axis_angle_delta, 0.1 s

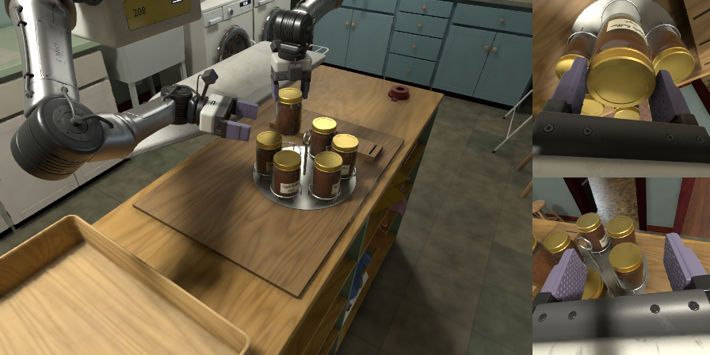R 391 -59 232, 89 42 -16, 42 -91 -1, 87. L 382 141 221, -1 1 -100, 70 71 0, 69. Base. Camera 838 -653 658, -43 65 -62, 83 56 0

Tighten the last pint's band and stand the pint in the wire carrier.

right position: 0.0 0.0 0.0
left position: 0.0 0.0 -3.5; rotation: 0.05 0.04 1.00 3.5; gripper: 5.7
base: 0.0 0.0 0.0
